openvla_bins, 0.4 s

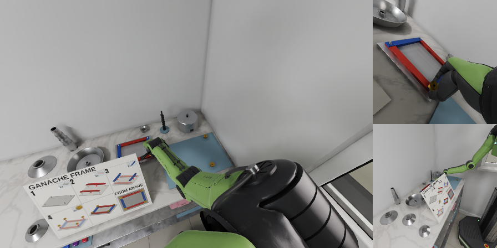R -220 180 905, 0 67 74, -60 -60 54, 15, tips 15 25 124, 15 68 126, 6 43 74, -10 40 66. Base. Head -38 48. Camera 836, 0 -67 -74

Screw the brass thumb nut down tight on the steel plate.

128 128 128 128 128 128 0 129 134 127 130 120 126 128 128 126 128 128 126 128 128 128 128 128
